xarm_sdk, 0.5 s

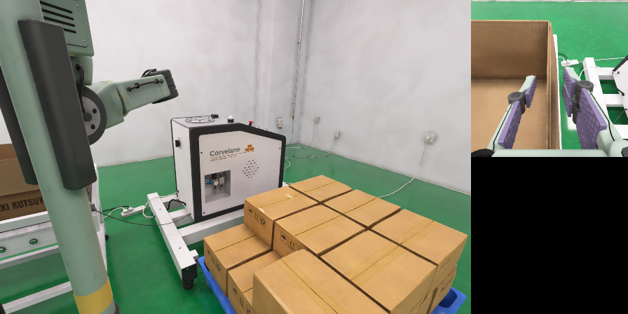R 660 498 240, 56 56 -61, 71 -70 0, 38. Camera -87 -404 500, 92 23 -31, 24 -97 1
arm.set_servo_cartesian([659.9, 497.6, 239.9, -179.9, -52.5, 45.2])
arm.set_gripper_position(269)

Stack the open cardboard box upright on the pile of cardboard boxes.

arm.set_servo_cartesian([664.6, 501.8, 225.4, -179.9, -52.5, 45.1])
arm.set_gripper_position(255)
